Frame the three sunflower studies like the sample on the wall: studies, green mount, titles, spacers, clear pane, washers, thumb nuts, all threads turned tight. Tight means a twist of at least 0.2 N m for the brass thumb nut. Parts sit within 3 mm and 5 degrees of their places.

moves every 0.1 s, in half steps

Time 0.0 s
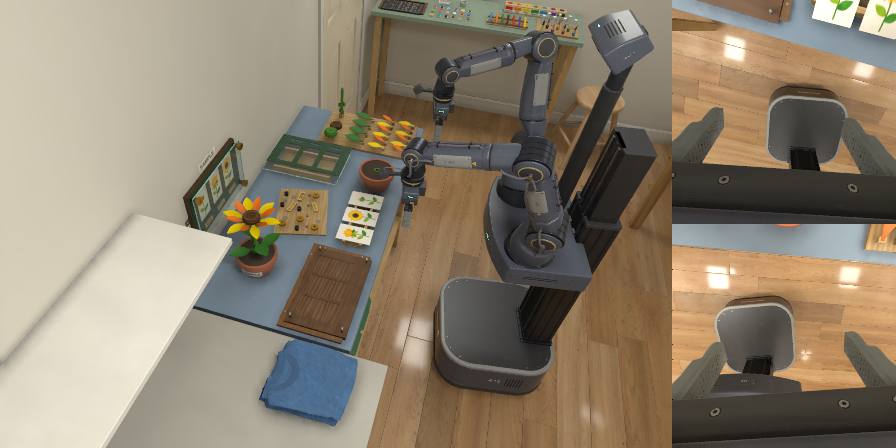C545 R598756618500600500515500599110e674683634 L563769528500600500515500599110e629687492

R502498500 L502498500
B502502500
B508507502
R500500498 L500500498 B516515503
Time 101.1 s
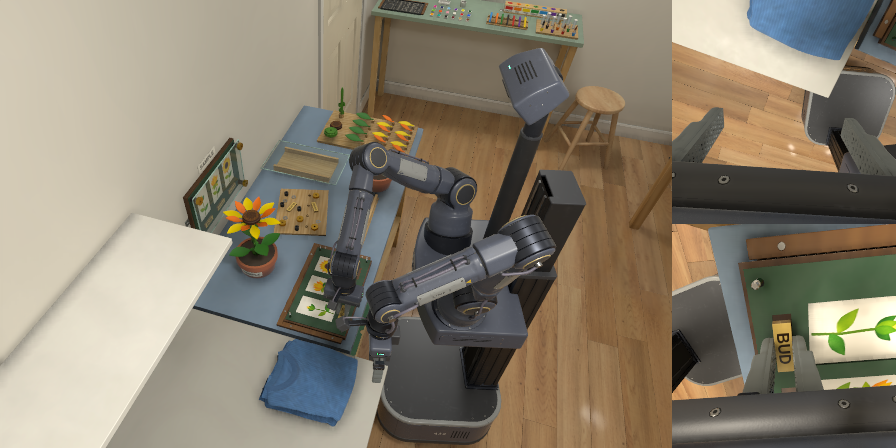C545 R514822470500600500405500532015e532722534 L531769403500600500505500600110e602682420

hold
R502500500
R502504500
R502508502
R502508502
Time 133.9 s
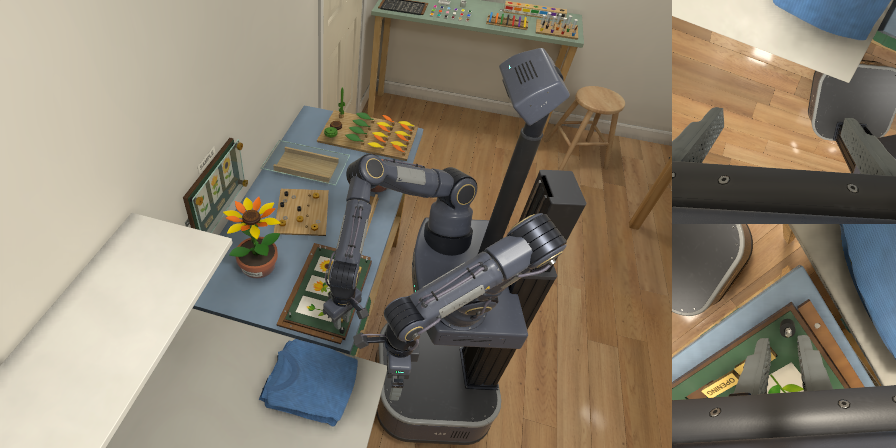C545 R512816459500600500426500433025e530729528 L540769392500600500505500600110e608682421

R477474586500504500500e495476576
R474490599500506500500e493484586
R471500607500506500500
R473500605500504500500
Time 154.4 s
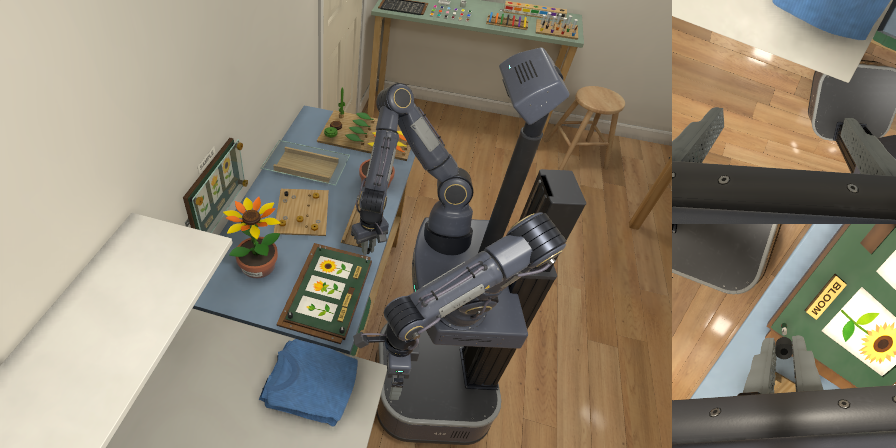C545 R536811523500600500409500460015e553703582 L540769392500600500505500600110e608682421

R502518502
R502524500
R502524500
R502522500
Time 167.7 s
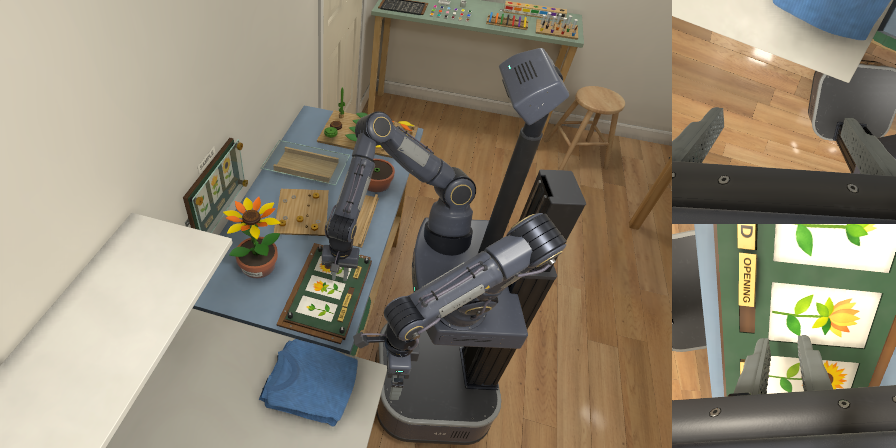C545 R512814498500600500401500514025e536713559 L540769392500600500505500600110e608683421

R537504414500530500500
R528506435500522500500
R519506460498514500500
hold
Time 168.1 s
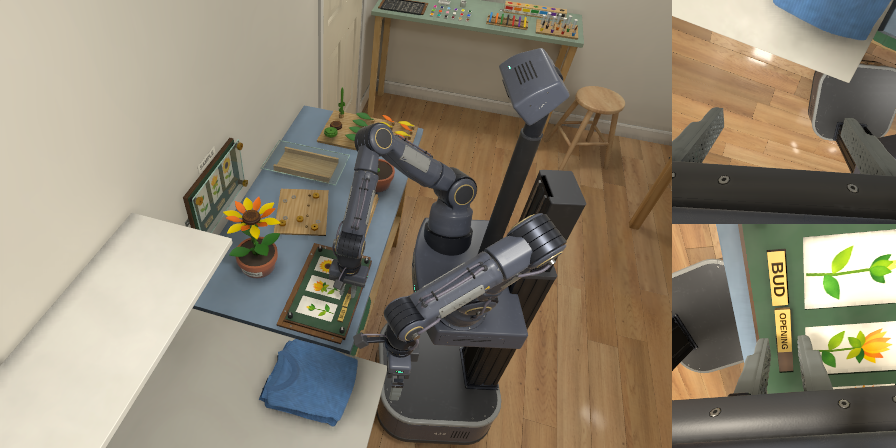C545 R518816483500600500405500531025e536713546 L540769392500600500505500600110e608683421

hold
R502498502500500500500
hold
R502510502500502500500
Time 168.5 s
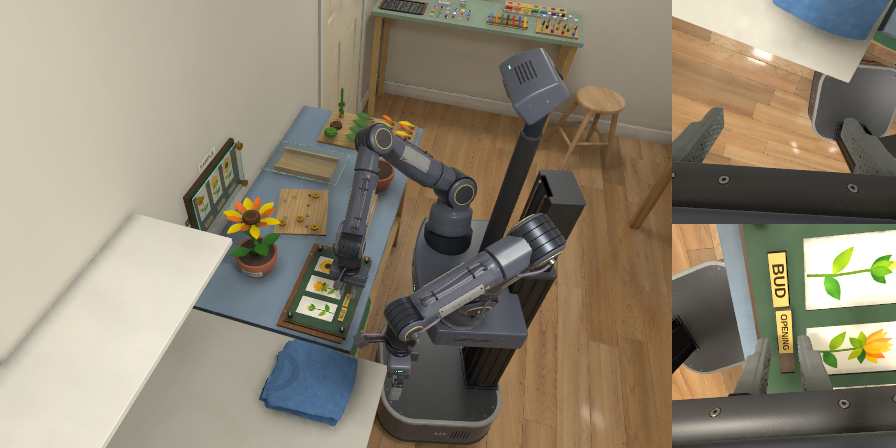C545 R518816483500600500405500531025e536713545 L540769392500600500505500600110e608683421

R500528502500504500500
R500540502
R500534500500502502500
R502520502
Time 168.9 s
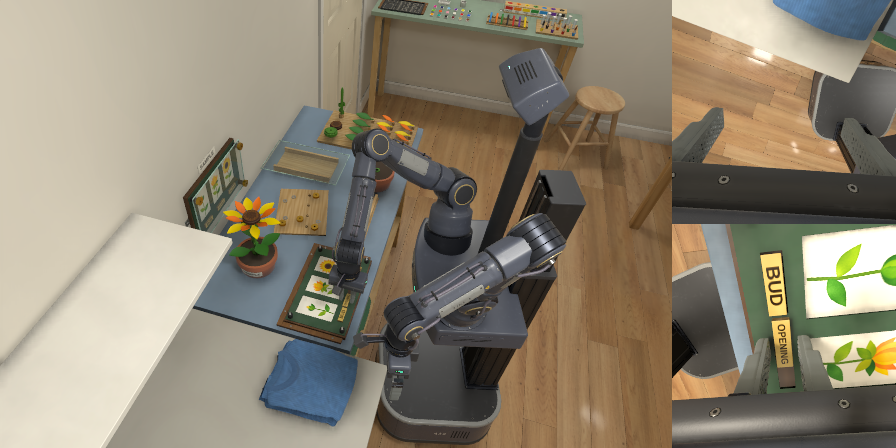C545 R518822483500600500406500533025e534716543 L540769392500600500505500600110e608683421

R504510502
hold
hold
R502498502500500500494
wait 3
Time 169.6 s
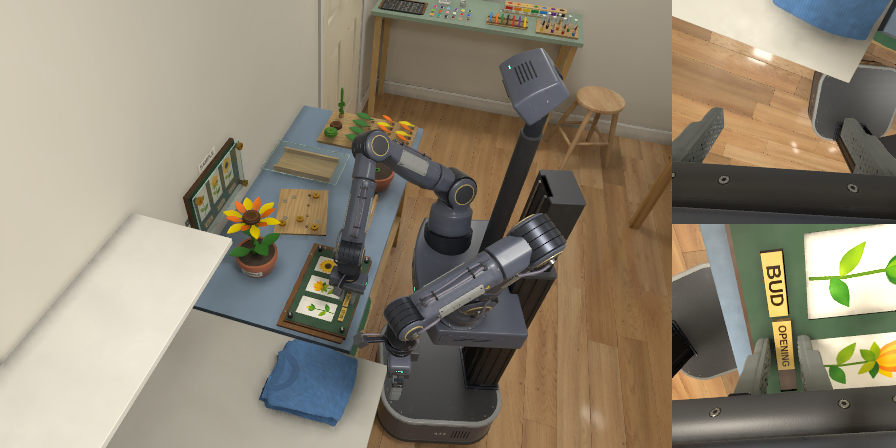C545 R518824483500600500406500533025e534717542 L540769392500600500505500600110e608683421

hold
R500498500500500500494
hold
R502498500500500500494
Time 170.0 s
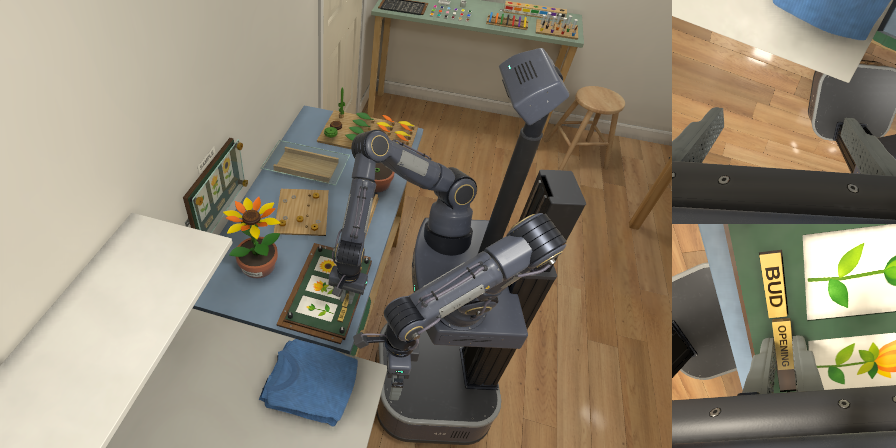C545 R518824483500600500406500533016e533717542 L540769392500600500505500600110e608683421

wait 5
R502500502
R501500504
Re495506509
hold
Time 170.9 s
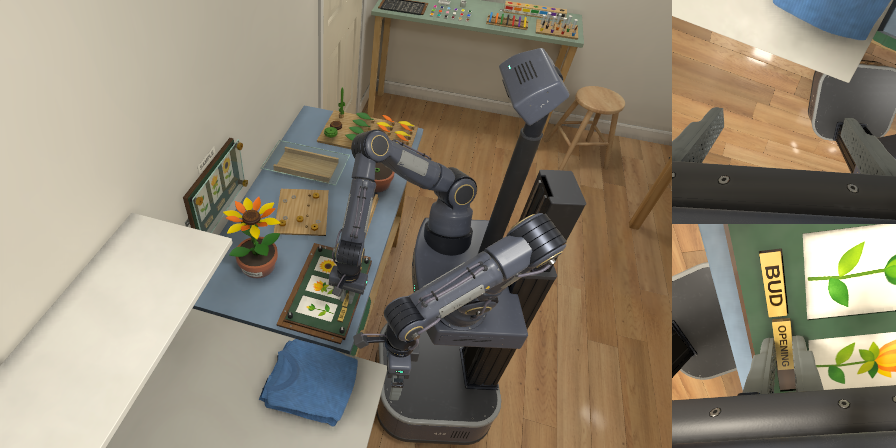C545 R518824483500600501406500533015e533717543 L540769392500600500505500600110e608682421

hold
R503490506
R506484515
R511486526498498500500
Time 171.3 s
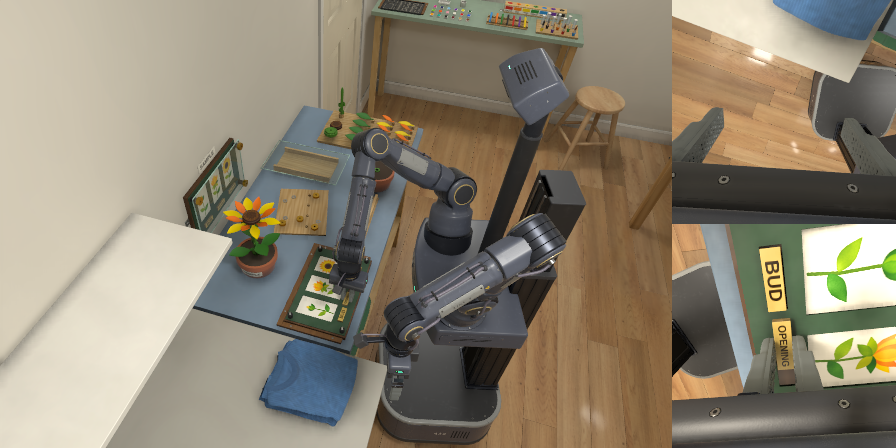C545 R518822484500600501406500533015e534716545 L540769392500600500505500600110e608682421

R514494532
R512498532
R511500528
R508500517
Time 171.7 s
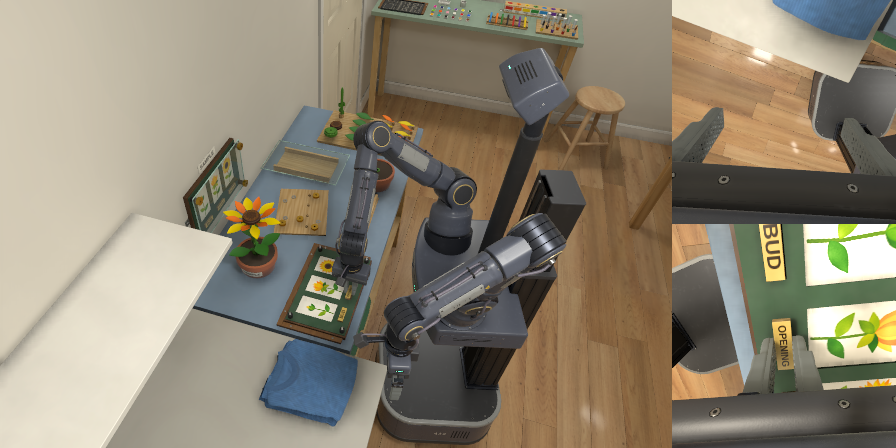C545 R520822490500600500405500532015e535714550 L540769392500600500505500600110e608682421

hold
hold
hold
R502502502
R502506502500498500500
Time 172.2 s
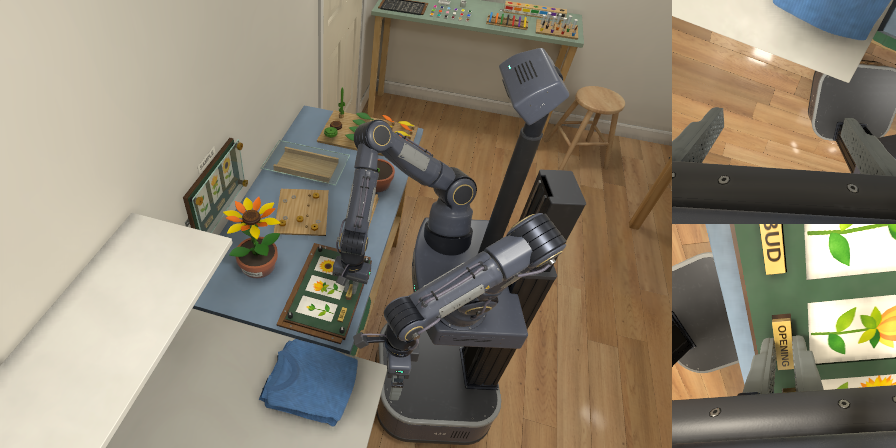C545 R521822491500600500405500532015e535713550 L540769392500600500505500600110e608682421

R502508502
R502508500
R502508500
R502506500
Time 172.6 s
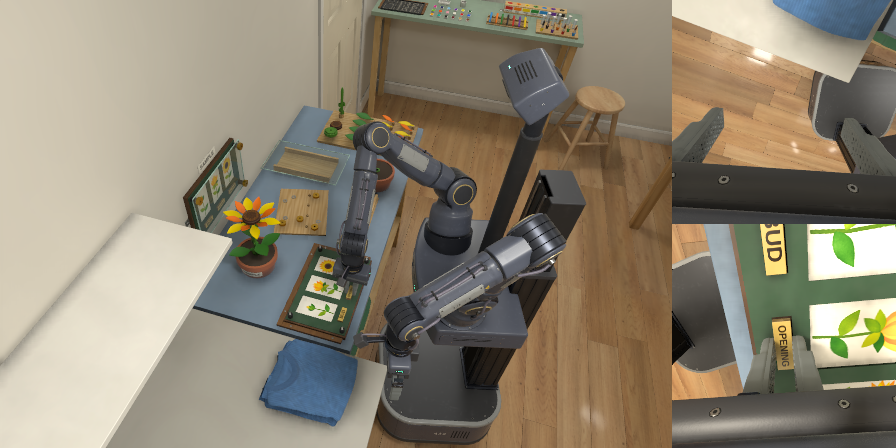C545 R521824491500600500405500532015e534715549 L540769392500600500505500600110e608682421

R500504502
hold
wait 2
R502500500500500500510
R502500500500500500509
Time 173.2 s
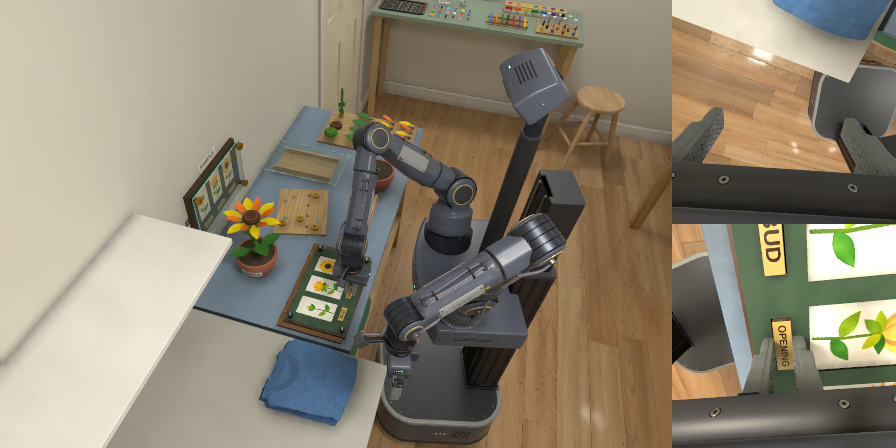C545 R521825491501600500405500532015e534715549 L540769392500600500505500600110e608682421

hold
hold
R502498502
hold
R502488502
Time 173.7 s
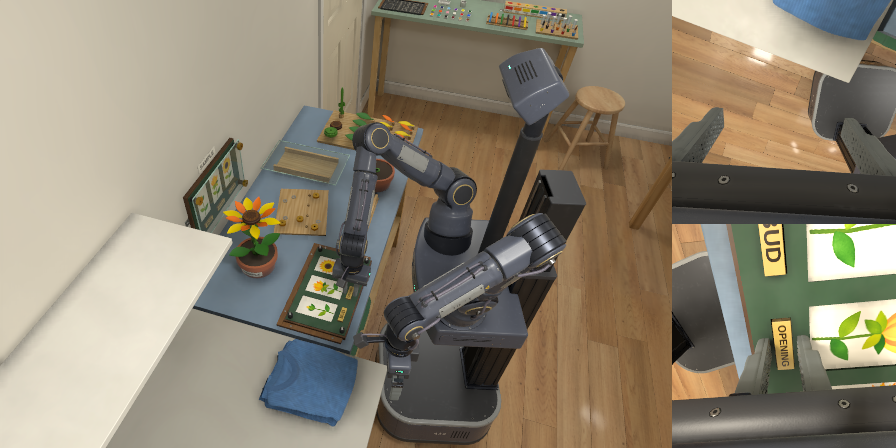C545 R521825491501600500405500532024e534715549 L540769392500600500505500600110e608682421

R502470502
R502450502
R502434502
R502436500
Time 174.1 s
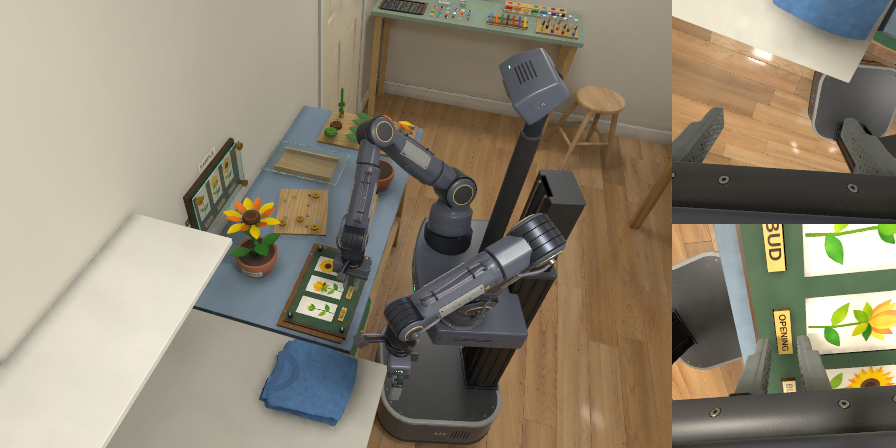C545 R521817491500600500405500532024e538710552 L540769392500600500505500600110e608682421

R502448500
R502468500
R502484502
hold
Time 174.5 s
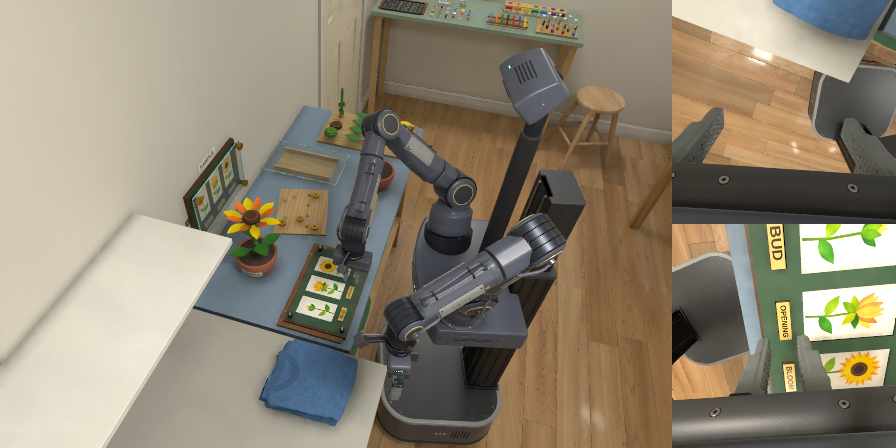C545 R521808491500600500405500532024e541707554 L540769392500600500505500600110e608682421

hold
hold
B499497500
B497489500
B495477500
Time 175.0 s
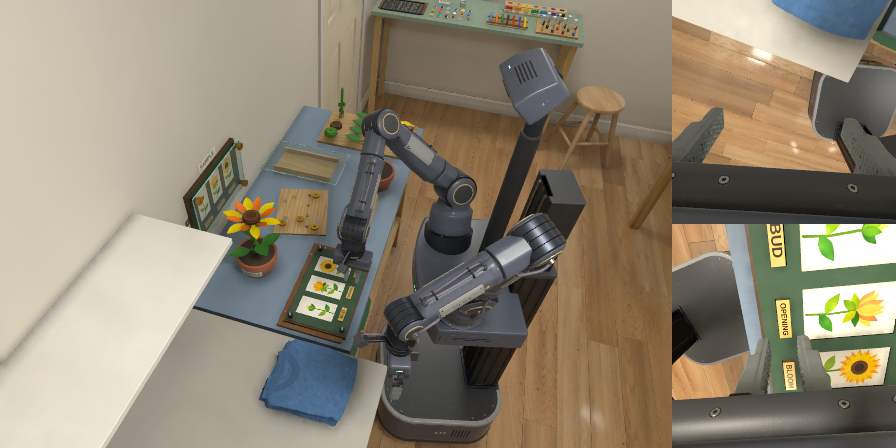C545 R521808492501600500405501532024e541707555 L540769392500600500505500600110e608682423

B492465499
B489454499
B487446499
B486440499
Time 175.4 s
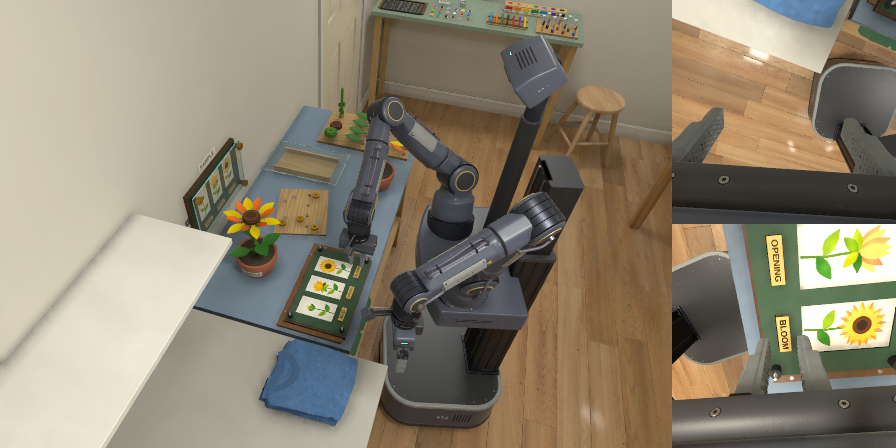C545 R527808511501600500405500532024e547706573 L546769412500600500506500600110e614682440

B485435498
B486435498
B486437499
B486441499
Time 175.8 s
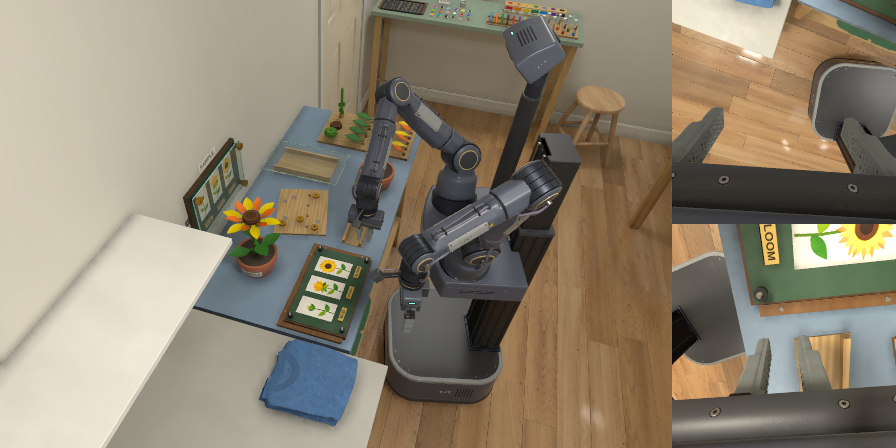C545 R534808538501600500405501532024e554707600 L553769439500600500506500600110e620682467

B487447499
B490457499
B493467499
B495479499
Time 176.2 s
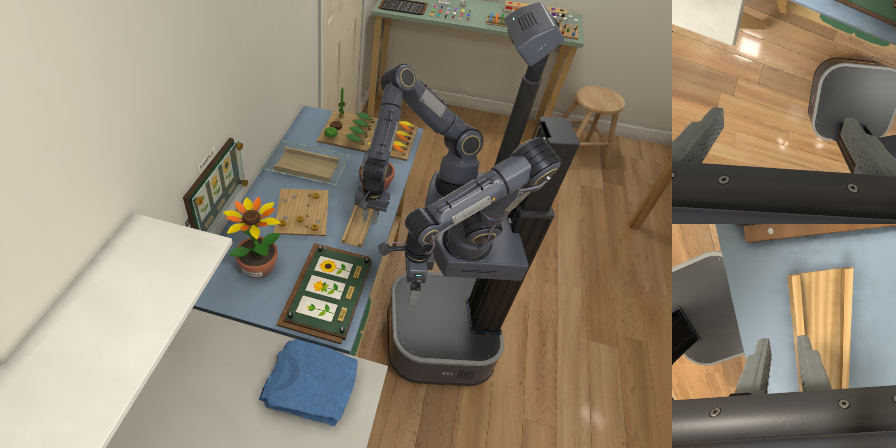C545 R540808557500600500405501533024e560707619 L558769458500600500506500600110e626682486

hold
hold
hold
hold
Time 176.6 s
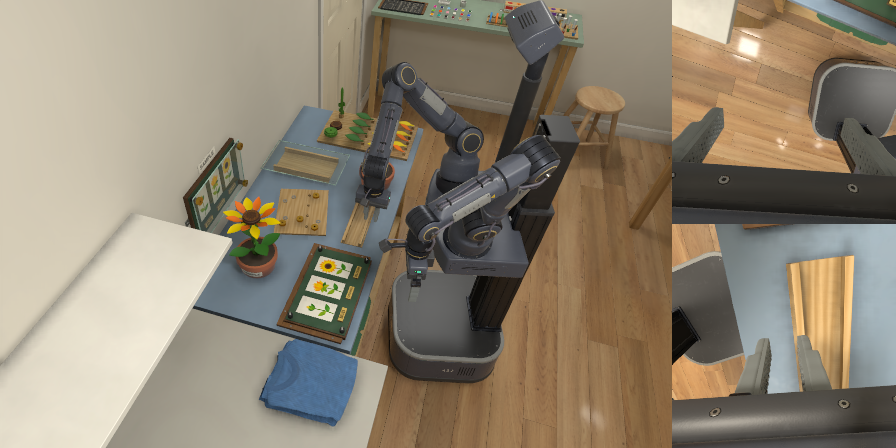C545 R540808558501600500405501533024e561707621 L559769459500600500506500600110e627682488

hold
R500480516498506500500 L491502523502500502460
R494462532496512500529 L478510546504502502460
R486464561490524499500 L465516572507504505460
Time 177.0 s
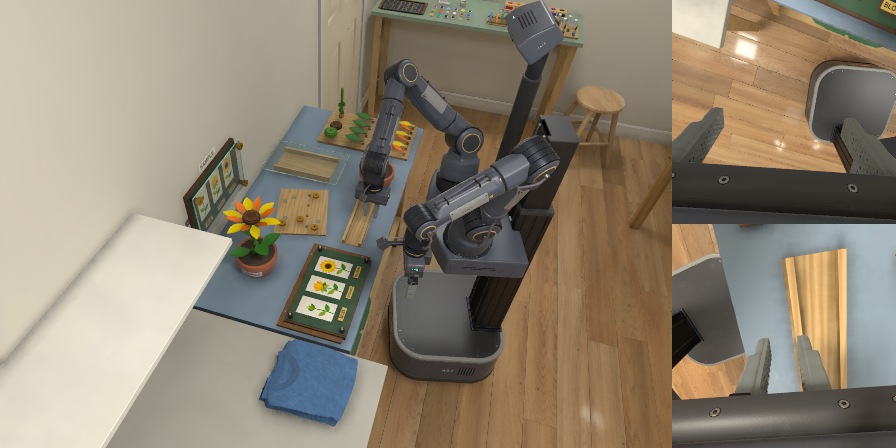C545 R540804562501600499407501537024e563704625 L557770464499600502507498600105e626682488

R481480586486534498500 L457518587509504507460
R477492604484542498500 L449522600511504507460
R475498604484544500500 L451522601511504507460
R475500602486544502500 L451522599511502507471
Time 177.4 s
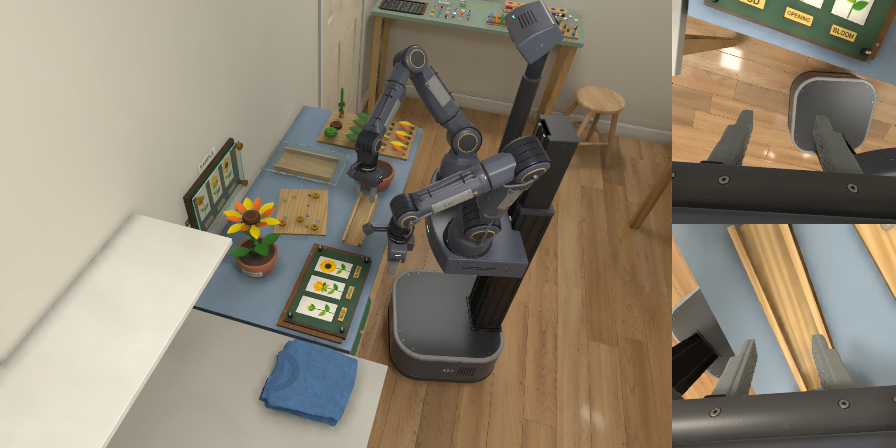C545 R535802581500599488420507560053e573700642 L547775483495599509510492599049e620682487

R475500606485544504500 L449522600511502507500
R473500605485544504500 L447522600511504509500
R471500605485544504500e551500561 L449522600511504509500
R471498607485546506500 L449522600513504508500
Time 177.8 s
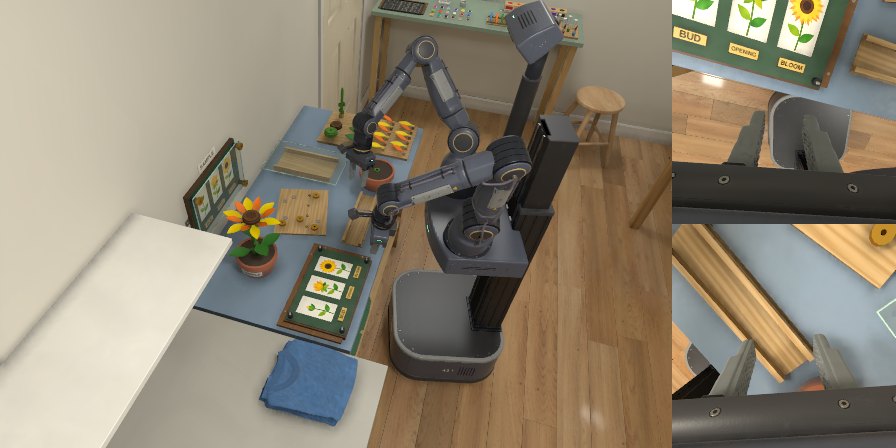C545 R529802603491597478443513581053e584699655 L535780504490598517513485598035e609683488

R473498605485544508500 L451520599513502508500
R473498605487544508500 L449522599511502507500
R471500607489546509500 L449522599511502507500
R469500607489546511500 L447522598513502508500
